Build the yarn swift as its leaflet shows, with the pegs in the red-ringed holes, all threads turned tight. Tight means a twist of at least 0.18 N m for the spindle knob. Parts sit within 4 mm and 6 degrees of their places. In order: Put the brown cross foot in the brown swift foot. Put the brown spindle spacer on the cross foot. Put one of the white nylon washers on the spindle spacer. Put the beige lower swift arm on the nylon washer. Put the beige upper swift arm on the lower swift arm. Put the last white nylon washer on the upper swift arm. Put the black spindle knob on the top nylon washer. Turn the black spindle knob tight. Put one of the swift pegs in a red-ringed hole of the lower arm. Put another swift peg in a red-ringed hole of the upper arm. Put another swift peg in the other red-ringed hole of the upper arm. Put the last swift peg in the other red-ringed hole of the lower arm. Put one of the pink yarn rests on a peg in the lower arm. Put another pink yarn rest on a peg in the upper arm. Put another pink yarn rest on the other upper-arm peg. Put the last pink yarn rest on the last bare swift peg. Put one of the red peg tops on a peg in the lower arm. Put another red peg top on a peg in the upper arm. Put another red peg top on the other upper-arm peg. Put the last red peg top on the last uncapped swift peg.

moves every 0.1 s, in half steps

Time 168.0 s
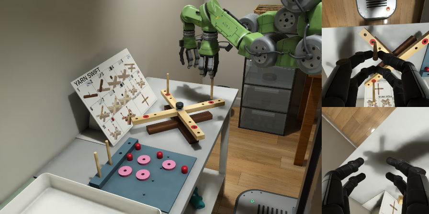C530 R532642608500600500542500409045t519470647i518530647m482530646r482470646e594584562 L547623528499600499453499412005t519510646i518489646m482496646r482507646e583578463

L513510505
L504504499
hold
hold
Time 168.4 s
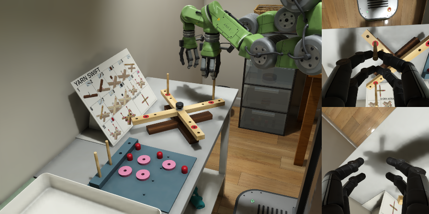C530 R532642608500600500542500409045t519470647i518530647m482530646r482470646e594584562 L548625529499600500453499412005t519510646i518489646m482496646r482507646e584578463

hold
hold
hold
L499500496
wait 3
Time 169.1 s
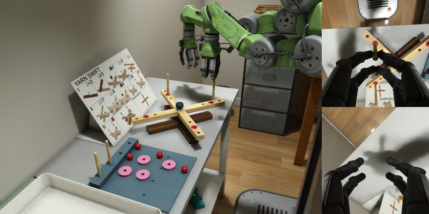C530 R532642608500600500542500409045t519470647i518530647m482530646r482470646e594584562 L548625529499600500453499412005t519510646i518489646m482496646r482507646e584579463

L495506502
L490514505
L490516503
L496516499
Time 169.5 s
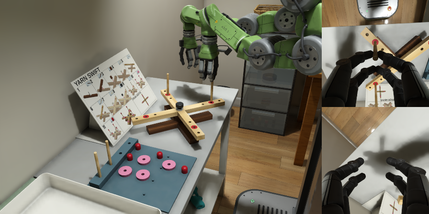C530 R532642608500600500542500409045t519470647i518530647m482530646r482470646e594584562 L546628530499600499453499412005t519510646i518489646m482496646r482507646e583580464

L501514498500500500500
L501512496
hold
hold
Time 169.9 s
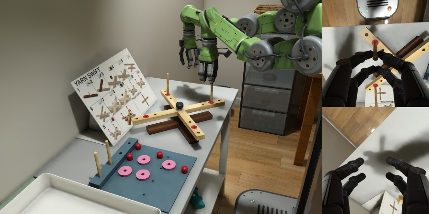C530 R532642608500600500542500409045t519470647i518530647m482530646r482470646e594584562 L546630530499600499453499412005t519510646i518489646m482496646r482507646e583581464

Lt500490496i500512496
hold
L503500499t500493497i500509497m500511495r500490496
L503508499t500498499i500504498m500504498r500496498
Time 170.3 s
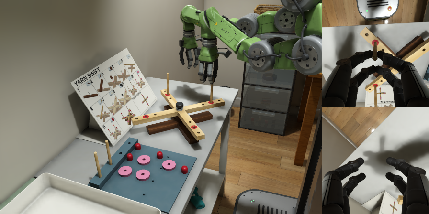C530 R532642608500600500542500409045t519470647i518530647m482530646r482470646e594584562 L546630530499600499453499412005t519509646i518488646m482496646r482507646e583581464

L501514496t500501500i500500499m500499500r500501500
L501514496t500502500i500499499m500499500r500501500
L501510498t500502500i500499500m500498500r500502500
L501504498t500503500i500498500m500498500r500502500
